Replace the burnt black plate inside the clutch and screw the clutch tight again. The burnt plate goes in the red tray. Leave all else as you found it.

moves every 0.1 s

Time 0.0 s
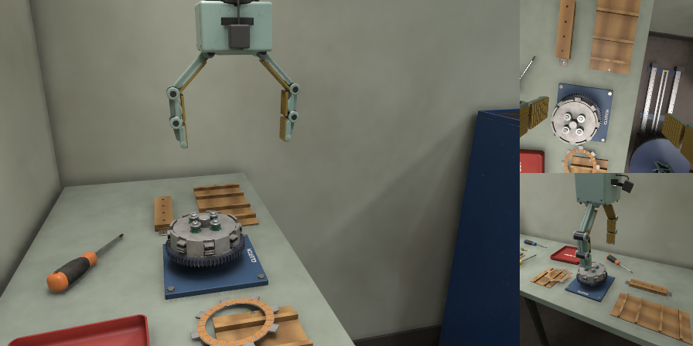C519 R491547433500600500597500523176e566389379

hold
R501500501
B500500501
R502500503 B500500502
R503500504500501500500 B500500503
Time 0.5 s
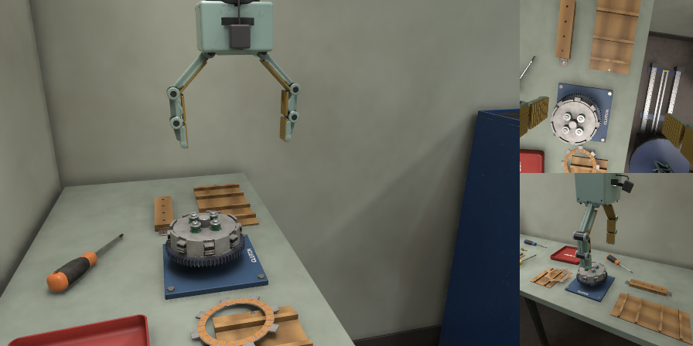C519 R491547433500600500597500524176e566389379

R504500505 B501500505
R505500505500501500500 B501500506
R506500507500502500500 B501500507
R507500508 B501500507
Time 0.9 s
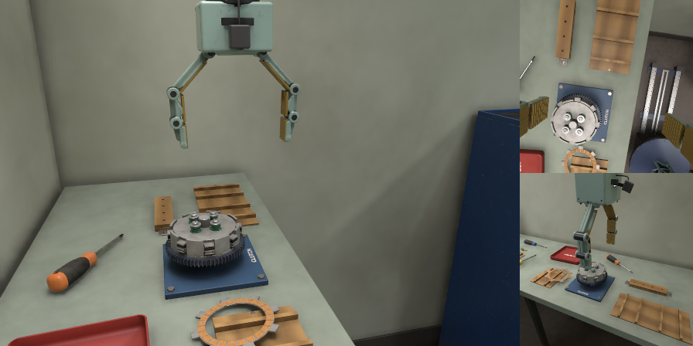C519 R491548433500600500597500523176e566389379

R508500509500502500500 B501500508
R509500510 B501500510
R510499511500502500500 B501500511
R510500512500502500500 B501500512
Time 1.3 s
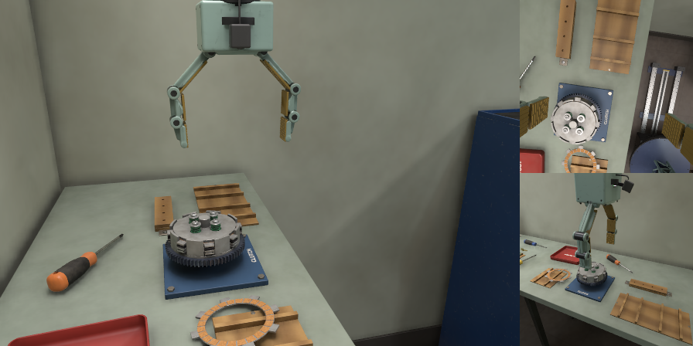C519 R491547433500600500597500523176e566389379

R511500513500503500500 B502500513
R512500514501503500500 B502500513
R514500516501503499500 B502500514
R515500516500503499500 B502500515
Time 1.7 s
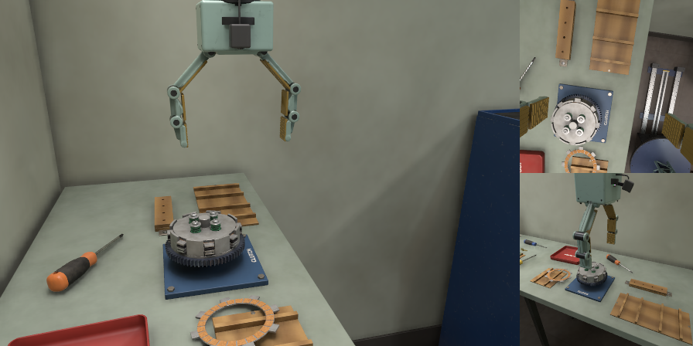C519 R491547433500600500597500523176e566388379

R514501517500503500500 B502500517
R516501518500503500500 B502499517
R517500518500504500500 B502499518
R517500519500504500500 B502500519
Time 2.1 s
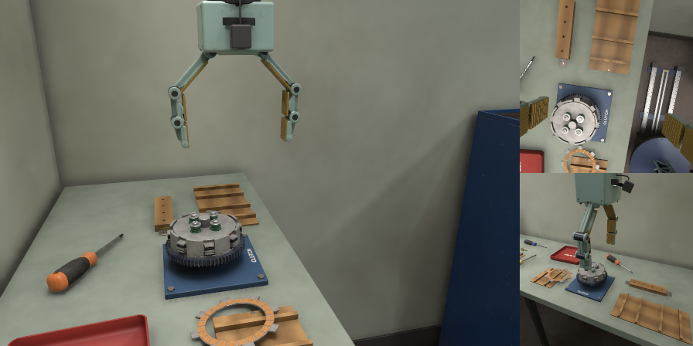C519 R492547433500600500597500523176e566388380

R516500519500504499500 B502500520
R518500521501504499500 B502500520
R519500522501504500500 B502500520
R520500522500504500500 B503499521
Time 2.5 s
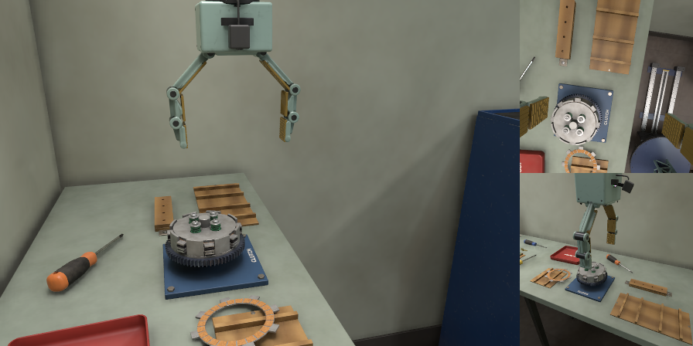C519 R491548433500600500597500523176e565388380

R520499523500504500500 B503499522
R520500523500504500500 B503500523
R520500523500505499500 B502500523
R521500524501505499500 B502499523
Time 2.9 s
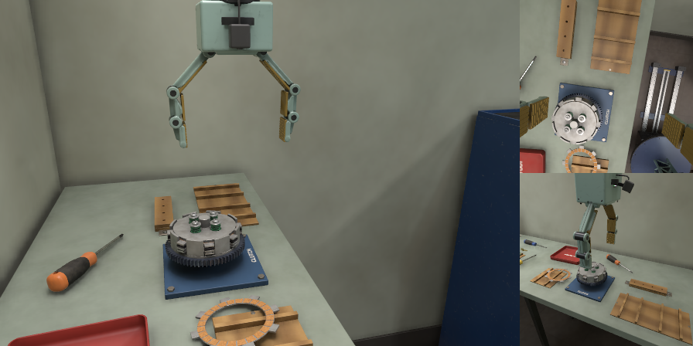C519 R491547433500600499597500523176e565387380

R522500524501505500500 B503499524
R522499524500505500500 B503499524
R521500525500505499500 B502499524
R522500526500505499500 B502499525
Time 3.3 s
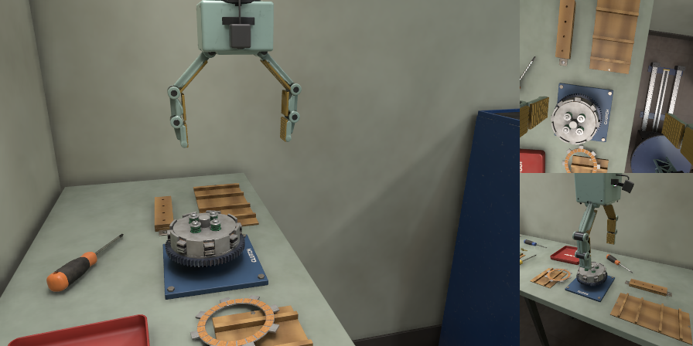C519 R492547433500600499597500523176e565386381

R521500525501505500500 B503499525
R522500526501505500500 B503499525
R522500526500504500500 B503499525
R522500526500505499500 B502499526
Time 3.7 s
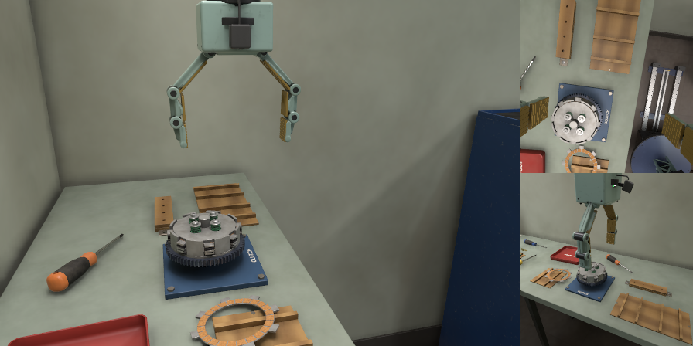C519 R491547433500600499597501523176e564386381

R522500526501505499500 B502499526
R522500526501505500500 B503499525
R522500526501505500500 B503499525
R522500526500505499500 B502499525
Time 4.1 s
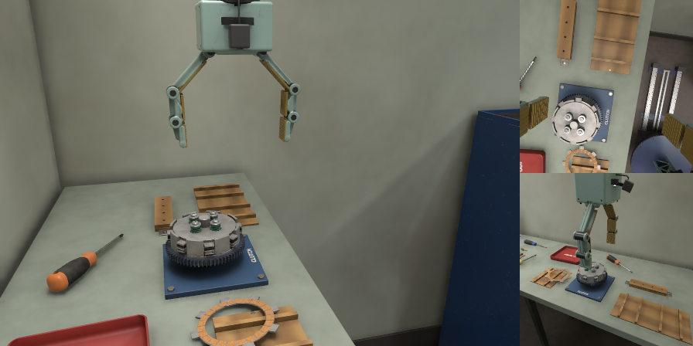C519 R491547433499600500597501523176e564385381

R521500524500505499500 B502499525
R521500525500505500500 B502499525
R521500526501505500500 B502498524
R521500525501505499500 B502498524
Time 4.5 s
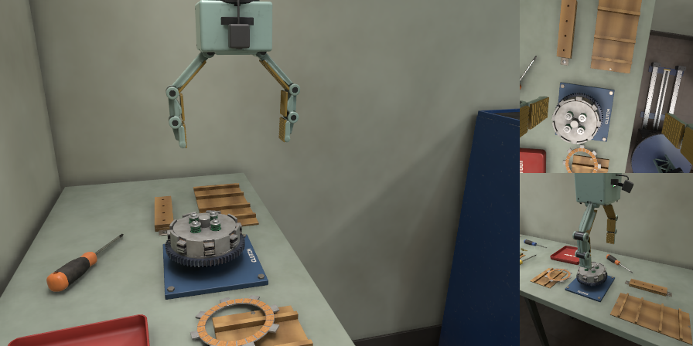C519 R491547433500600500597500523176e564385382

R520500524500504499500 B502499524
R519501524500504500500 B502499523
R520500524501505500500 B502499523
R520500524501505500500 B502499522
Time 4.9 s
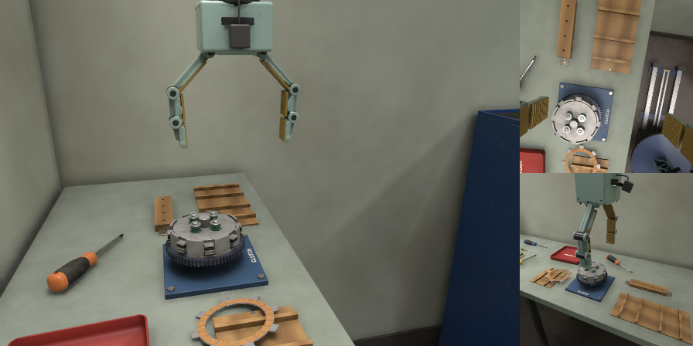C519 R491547433500600500597501523176e563384382

R518500522500504499500 B502498522
R518499522500504499500 B502498521
R517500522500504500500 B502499521
R517500521501504500500 B501499521
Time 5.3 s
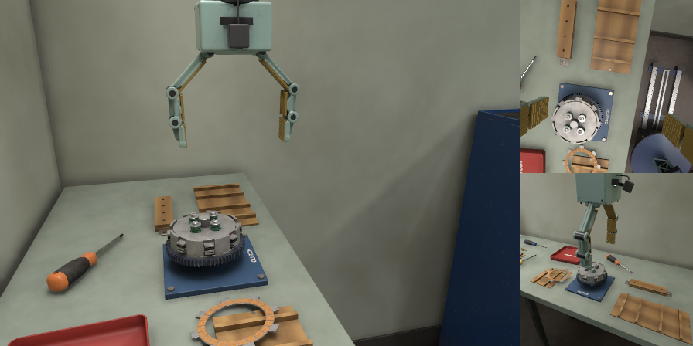C519 R491547433500600499597500523176e563384382

R516500520501504500500 B501499520
R515500519501504499500 B501499518
R514501518500503499500 B501499518
R515500518500503500500 B501499517
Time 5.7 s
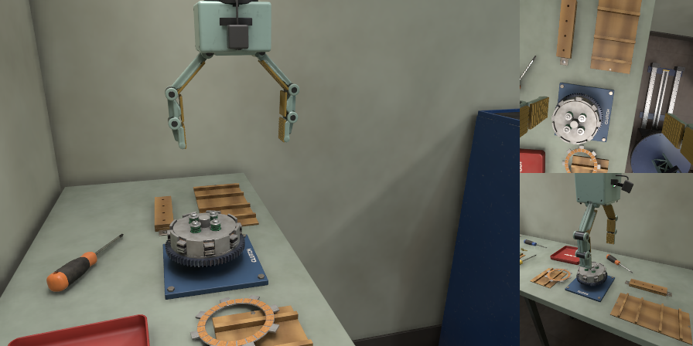C519 R491547432500600500597500524176e563384382

R513500517500503500500 B501499516
R513500516501503500500 B501499515
R512500515501503500500 B501499515
R511500514500503499500 B501499514
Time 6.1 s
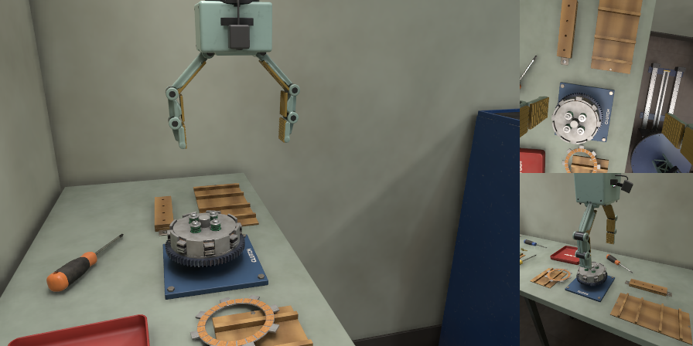C519 R491547432500600500597500524176e563384382

R510500514500503499500 B501500513
R509500513500502500500 B501500511
R509499510500502500500 B500499511
R509499510 B500499510
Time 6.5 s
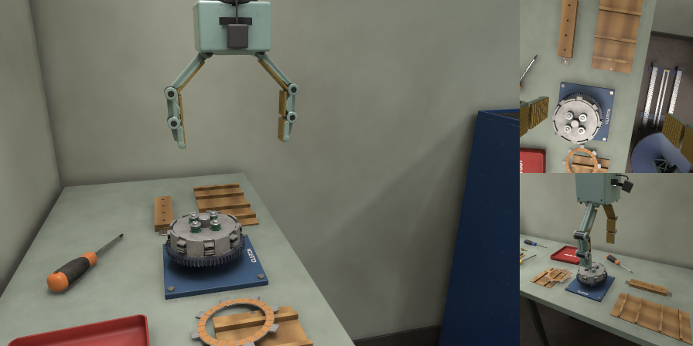C519 R491547432500600500597500524176e562384382

R507500509500502500500 B501500509
R505501508 B500500507
R505500507501501500500 B500499506
R505500506501501500500 B501500505
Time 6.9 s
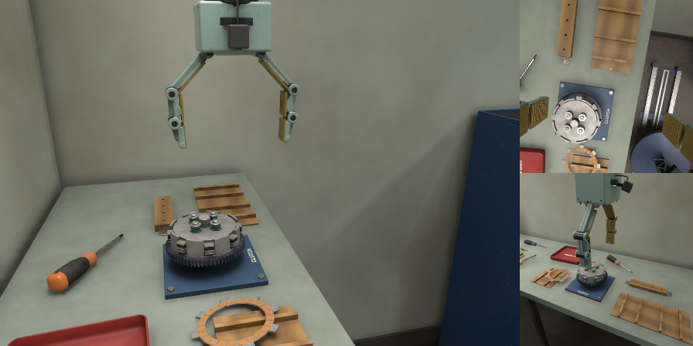C519 R491547432500600500597500524176e562383382

R503500504 B501500505
R502500504 B499499504
R502499503500501500500
hold
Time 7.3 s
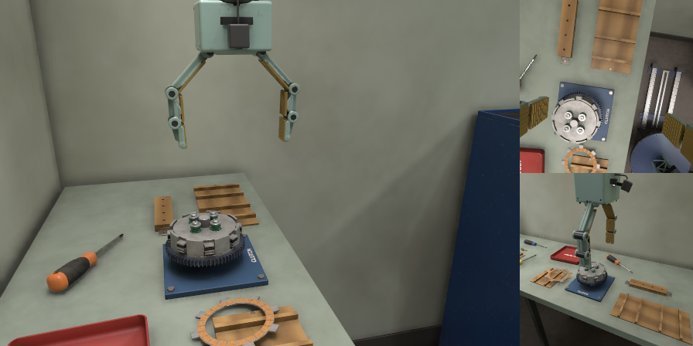C519 R491547432500600500597500524176e562383382

hold
hold
R501495495500501500462
R501490488500502500500
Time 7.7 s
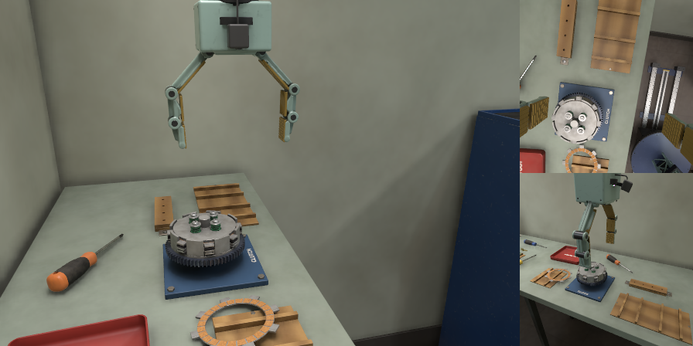C519 R491547432500600500597500523176e563383381

R502485477500503500500
R503485467500504500500
R504490457500506500500
R505496451500507500500
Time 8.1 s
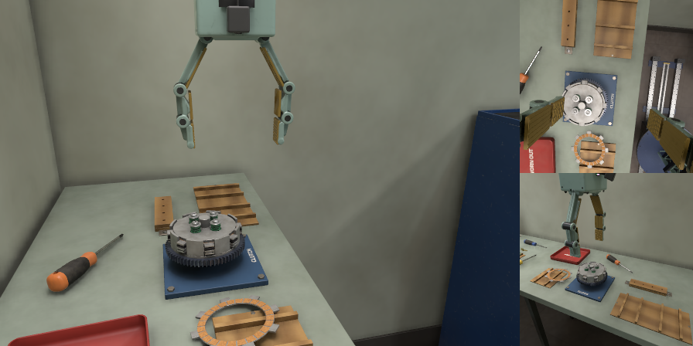C519 R492541418499600501599501516138e567376372

R505500448499507499500
R505500448498507499500
R505500449498507499500
R505500448498508500500
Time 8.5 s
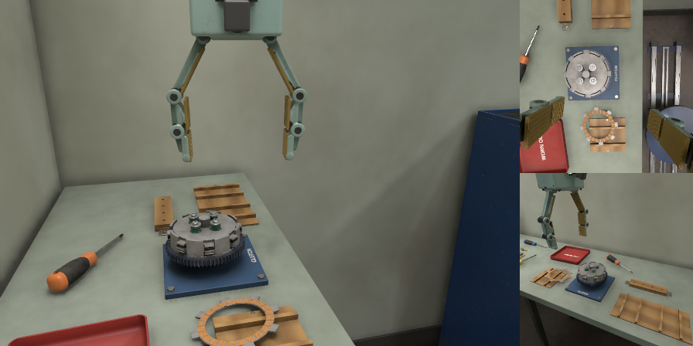C519 R494541396500600501600500505138e568371360

R505500448498508500500
R505500448498507500500
R504501449498507499500
R505500449498507499500
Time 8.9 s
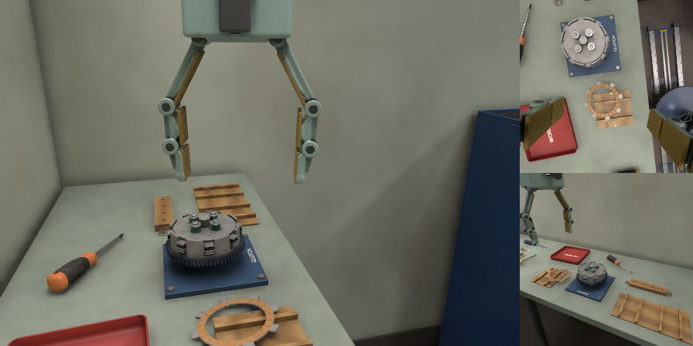C519 R496541373499600502600501494138e570367348

R505500454498506500500
R504500462498505500500
R502500474498504499500
R501500484
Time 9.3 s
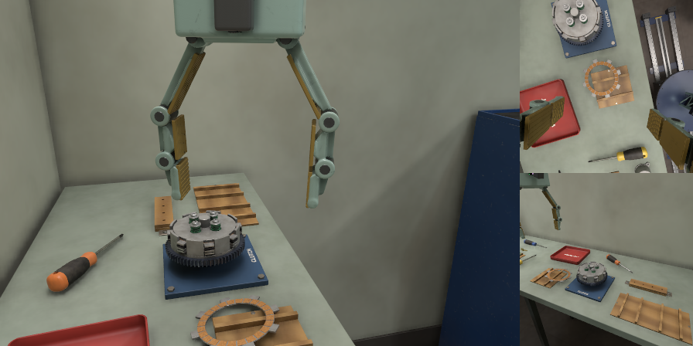C519 R498541357500600502599501485138e572365339

R500501493
R500500498498500500500
R500500500
hold
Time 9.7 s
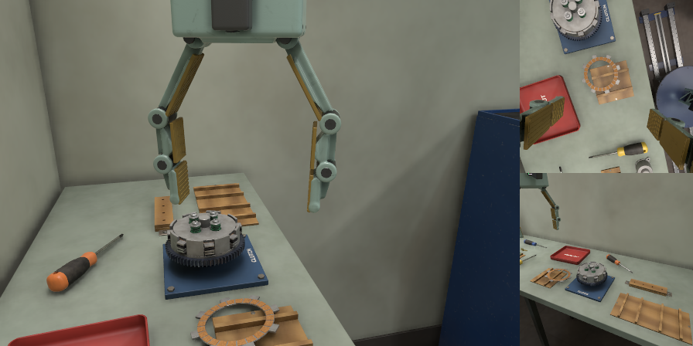C519 R498541355500600501599500485138e571365339

R500501500500501500500
R499505502500504500500
R499511504500509500500
R497521509500517500500
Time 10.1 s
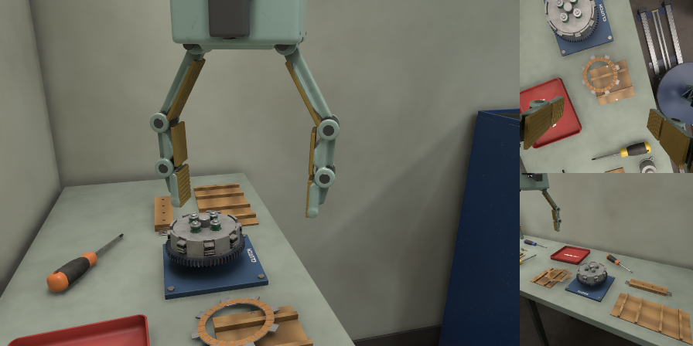C519 R498543356500600500598500478138e570367339

R496531512500525500500
R494541516500531500500
R494547517500534501500
R494550517500535501500
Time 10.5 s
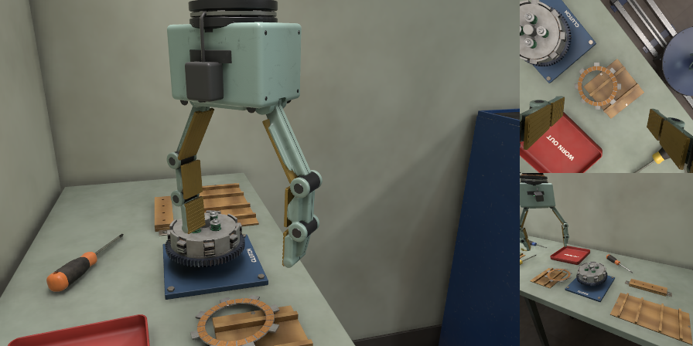C519 R495560362501600500579499439138e556376346

R495549517501534501500
R495543516501531501500
R496535513501527501500
R498524509501518501500
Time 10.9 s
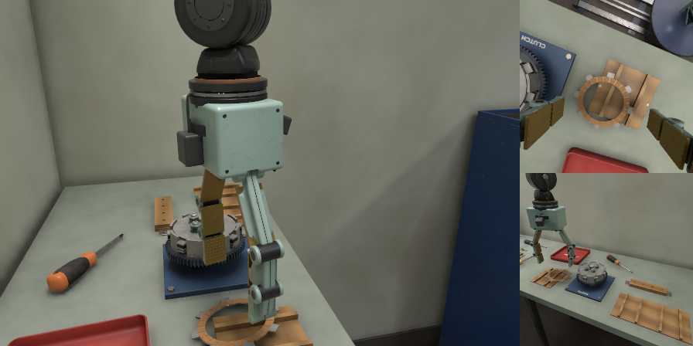C519 R493579369501600499542499409138e543388354

R498515505501510501500
R499506502501504501500
hold
hold
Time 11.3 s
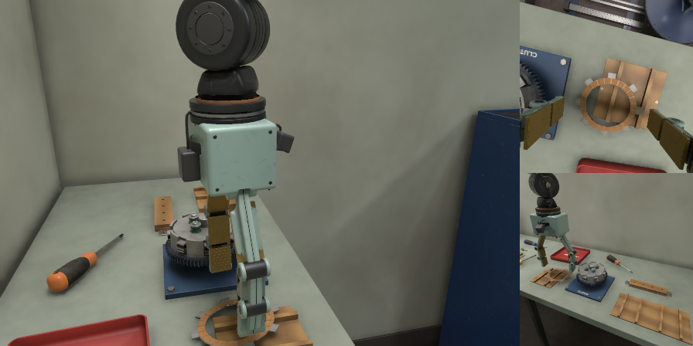C519 R493583370501600500533500406138e540391355

hold
R500504500499500499500
R500509499498500497500
R500516500497500494500
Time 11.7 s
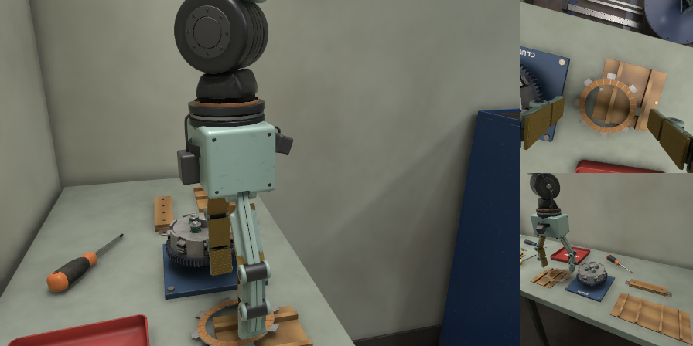C519 R493584370502600499533499406138e538393356

R500520499497500492500
R500518500497500493500
R500512499498500495500
R501505500
